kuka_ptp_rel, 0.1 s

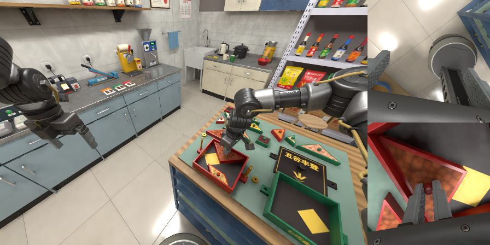R joints 104 28 -116 109 -69 6 -52, 499 -215 61, 0 0 -100, -64 77 0, 14. L joints 145 52 -127 129 -78 29 159, 393 365 243, 0 0 -100, 0 -100 0, 110. Torso joints 749. Base. Camera 134 0 572, 75 0 -66, 0 -100 0

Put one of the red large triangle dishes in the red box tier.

R: GRIP(23.6)
